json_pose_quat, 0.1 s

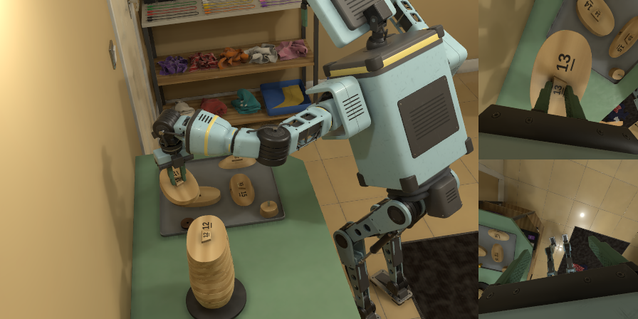R 513 -102 463, 0 0 -100, 0 -100 0, 110. L 221 766 302, 1 0 -100, -21 -98 0, 25. Base. Camera -1004 1352 1395, 66 -44 -61, -60 -79 -8
{"right": {"position": [0.513, -0.102, 0.463], "rotation": [0.001, -1.000, -0.001, 0.000], "gripper": 0.110}, "left": {"position": [0.221, 0.766, 0.302], "rotation": [0.001, 0.995, -0.103, 0.006], "gripper": 0.025}, "base": [0.000, 0.000, 0.000]}

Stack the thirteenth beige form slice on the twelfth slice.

{"right": {"position": [0.513, -0.102, 0.462]}, "left": {"position": [0.175, 0.792, 0.323], "rotation": [0.003, 0.983, -0.185, 0.001], "gripper": 0.000}}
